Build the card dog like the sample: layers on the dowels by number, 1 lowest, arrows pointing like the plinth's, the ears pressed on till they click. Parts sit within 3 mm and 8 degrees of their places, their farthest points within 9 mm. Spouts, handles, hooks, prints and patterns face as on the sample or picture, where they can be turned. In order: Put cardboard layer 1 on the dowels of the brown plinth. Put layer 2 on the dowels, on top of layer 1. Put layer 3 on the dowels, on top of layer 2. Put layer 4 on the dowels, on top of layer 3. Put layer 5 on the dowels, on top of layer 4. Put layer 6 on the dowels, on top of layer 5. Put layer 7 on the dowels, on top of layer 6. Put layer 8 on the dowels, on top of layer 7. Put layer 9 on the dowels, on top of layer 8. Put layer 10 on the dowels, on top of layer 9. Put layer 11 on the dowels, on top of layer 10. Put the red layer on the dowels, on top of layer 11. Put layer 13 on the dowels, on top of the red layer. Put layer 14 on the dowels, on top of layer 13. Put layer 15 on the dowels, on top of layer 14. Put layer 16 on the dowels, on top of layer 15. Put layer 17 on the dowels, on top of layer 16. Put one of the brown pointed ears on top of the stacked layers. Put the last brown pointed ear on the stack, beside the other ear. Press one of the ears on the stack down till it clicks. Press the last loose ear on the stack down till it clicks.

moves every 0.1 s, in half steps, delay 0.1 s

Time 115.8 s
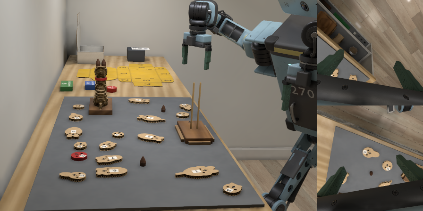C518 R540591656500600501565500424110e570553725 L601592511500600500566500425110e671548481

hold
B501501497
B504505490
B507509480
B511514469
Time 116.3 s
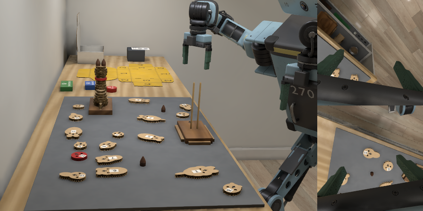C518 R541591657500600500564500423110e571553725 L599592511500600500564500423110e669548480

B515518459
B519522451
B522525443
B525528436
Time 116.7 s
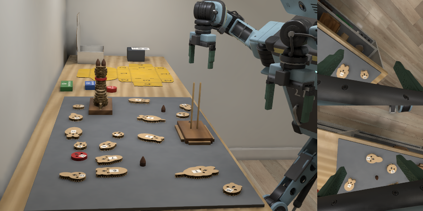C518 R547591662500600500553500415110e584553726 L585592509500600500554500416110e653548470

B527530430
B529531426
B530533422
B531534420
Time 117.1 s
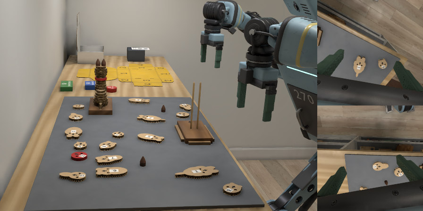C518 R558591668500600500534500406110e607553723 L563592511500600500534500406110e621548459

B531534420
B531534421
B530533423
B528531426
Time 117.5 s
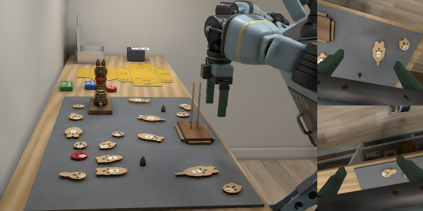C518 R572591672500600500510500401110e632553713 L538592518501600500511500401110e583548454

B526529431
B524527437
B522524444
B518521452
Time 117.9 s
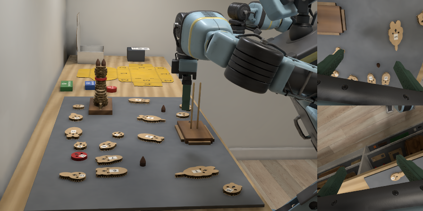C518 R584591673501600500490500401110e652553701 L520592529501600500490500400110e549548457

B514517461
B511513470
B507509480
B503505490
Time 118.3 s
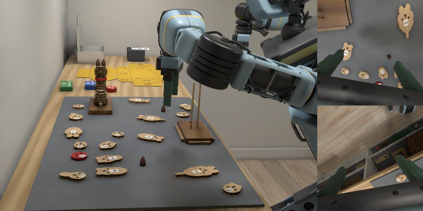C518 R590591673501600500479500402110e662553691 L510592537501600500479500402110e530548463

hold
hold
hold
hold
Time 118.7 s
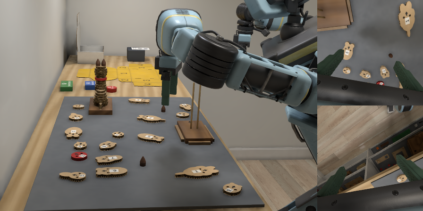C518 R591591673501600500478500402110e664553690 L510592537500600500479500402110e527548463

hold
hold
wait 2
L498500501501500502500
L491500503503502505500
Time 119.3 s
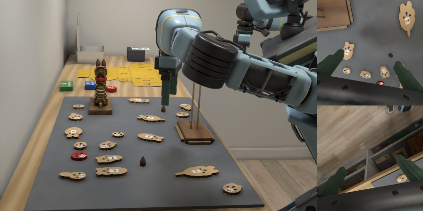C518 R591591673501600500478500402110e664553690 L510592537501600500479500402110e527548463

L483500507506504508500
L474500511509506513500
L466500515511510518500e505496491
L457498516515512521500e506498487
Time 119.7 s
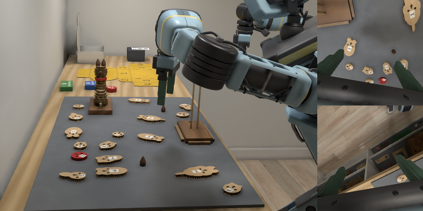C518 R591591673501600500478500402110e664553690 L506592539494600504476503403110e527548463

L451492519517514526500e507500485
L443486523517518532500e507500483
L439480523518522539500e509496484
L434472524516524543500e508502481
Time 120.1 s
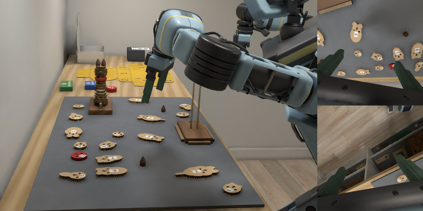C518 R591591673501600500478500402110e664553690 L496590543476596517464508407110e529548460

L432464524515528548500e508504481
L434454526515532555500e511502478
L438444525511536560500e514500473
L444432525508538563500e514500475
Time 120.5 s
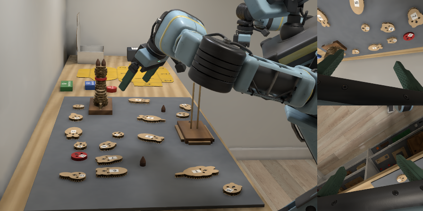C518 R591591673501600500478500402110e664553690 L481583548450579535444501417110e531548456

L453424524505540568500e514502475
L468418524499542573500e514504473
L483416522496544576500e514508473
L499416523491546579500e514508473
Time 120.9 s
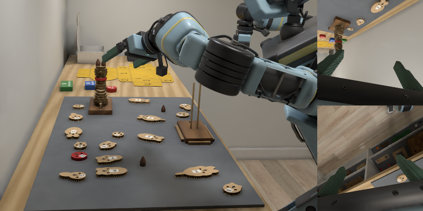C518 R591591673501600500478500402110e664553690 L471567553431547555428469437110e534548451

L516422522488546582500e516506474
L535428521483546585500e516508474
L551440517480544586500e516510474
L565452513478544587500e519506472
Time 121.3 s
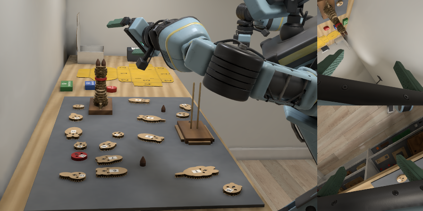C518 R591591673501600500478500402110e664553690 L474550558437513576445424467110e537550445

L574472510474544588500
L582490504472544588500
L582508498470542587500
L582524491468540584500
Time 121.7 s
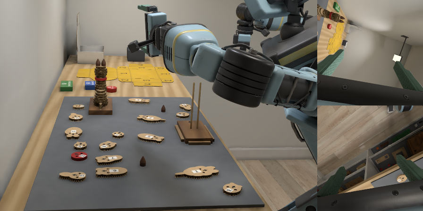C518 R591591673501600500478500402110e664553690 L489543560463496593499400495110e541551439

L579540486467540582500
L573554478464540577500e519508479
L565564472466538571500e518508480
L557572465465538567500e518504482
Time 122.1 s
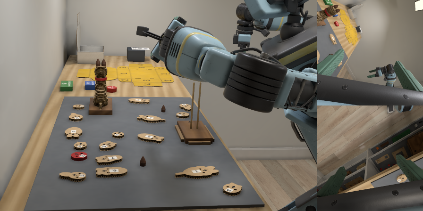C518 R591591673501600500478500402110e664553690 L507551557493507599559420510110e546552434

L548576458465538562500e515506486
L537576455467534555500e515508486
L529574452469532549500
L523570451468530545500
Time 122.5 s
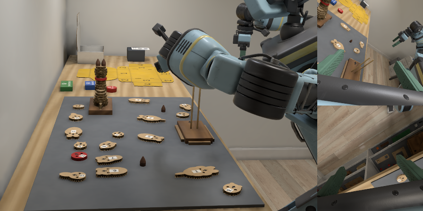C518 R591591673501600500478500402110e664553690 L517567549510533594591458505110e550554430

L515564450470528539500
L510556453474526532500
L507548456477522527500
L504540459479518523500
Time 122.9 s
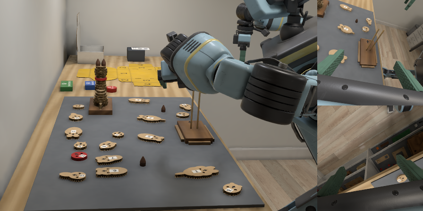C518 R591591673501600500478500402110e664553690 L521581538516556581599487490110e552555428

L502532465482514518500
L500526473486512512500
L499518481491508508500
L499510489494504505500
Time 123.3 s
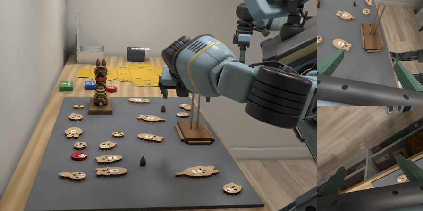C518 R591591673501600500478500402110e664553690 L522589530516569571598498480110e554556426

hold
hold
L507508490498508501500
L516518475493518502500
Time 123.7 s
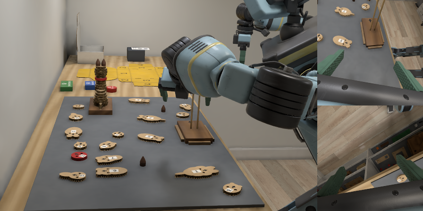C518 R591591673501600500478500402110e664553690 L522590529515571569598500478110e554556426

L522534463486538506500
L524550455478558510468
L523560453475568513500
L523564451476572516500
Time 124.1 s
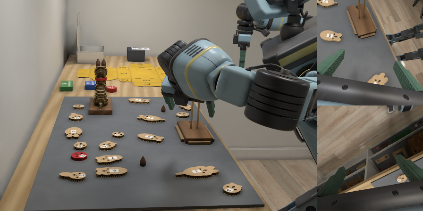C518 R591591673501600500478500402110e664553690 L526597522529578555588501452100e552557427

L524562449479574521500
L521562450482572524500
L516560453486570525500
L514556460489564524500e495502503
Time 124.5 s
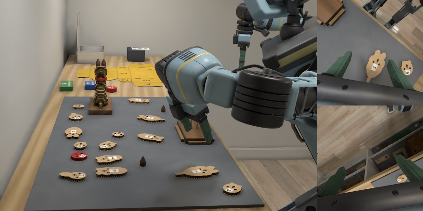C518 R591591673501600500478500402110e664553690 L531611511538590523550501414078e548558431

L510550474493544517500
L508542488497522510500
L504526495499508504500
hold
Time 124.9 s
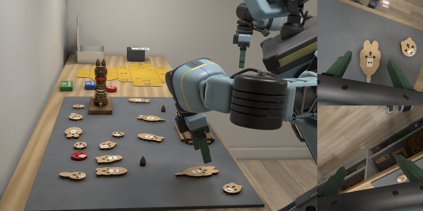C518 R591591673501600500478500402110e664553690 L534622505531595506518500402078e547560431

hold
hold
L504514501
L506530500
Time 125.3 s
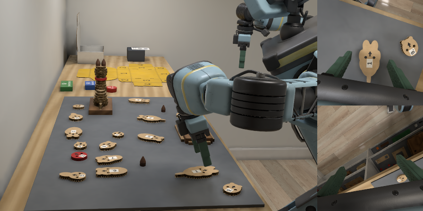C518 R591591673501600500478500402110e664553690 L534623504530595505517500402078e547560431

L507538498500502500500
L506536500
L506528502
L504520501
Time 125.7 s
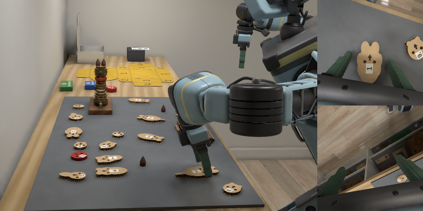C518 R591591673501600500478500402110e664553690 L535631504531595505517500401078e546563431

L502510501
hold
hold
L500500500500500500469
hold
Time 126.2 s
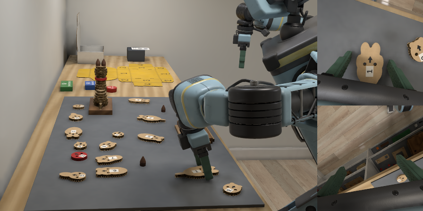C518 R591591673501600500478500402110e664553690 L536633504531595505517500401078e546564431

hold
hold
hold
hold
L499484502500498500500
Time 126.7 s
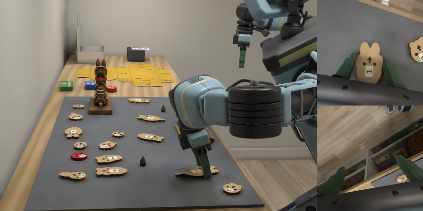C518 R591591673501600500478500402110e664553690 L536633504531595505517500401056e546564431

L499466510500492500500
L500450535500478500500e490474514
L498438562500460500500e480462525
L496430582500446500500
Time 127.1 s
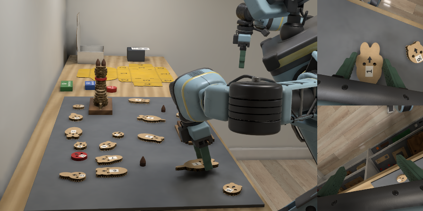C518 R591591673501600500478500402110e664553690 L536626508530595508524500403056e545562433

L495426594500438500500
L495426601500436500500
L494424603501436498500e471438562
L495424601502436499500
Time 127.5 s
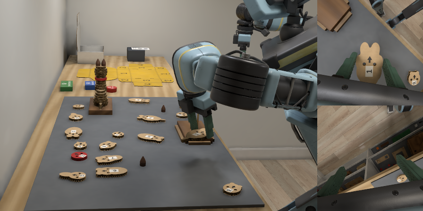C518 R591591673501600500478500402110e663553690 L534611528524595519563499423056e538552443

L495424601502436501500
L493424598500436500500e478454573
L495426594500438500500e478468575
L494438582502446501500e481476570
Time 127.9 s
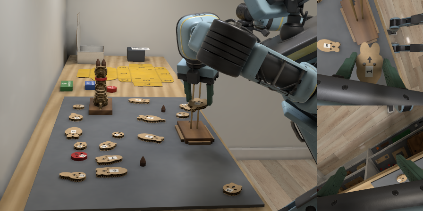C518 R591591673501600500478500402110e664553690 L533594550513595528592499460056e533539458

L496452568502456501500e486482561
L497474551500472500500e489488551
L500496535500486500500
L499502518
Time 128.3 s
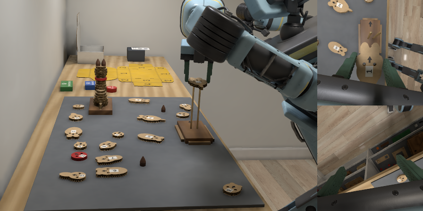C518 R591591673501600500478500402110e664553690 L532583565503595530600499492056e530534472

hold
L500500500
hold
L501500502
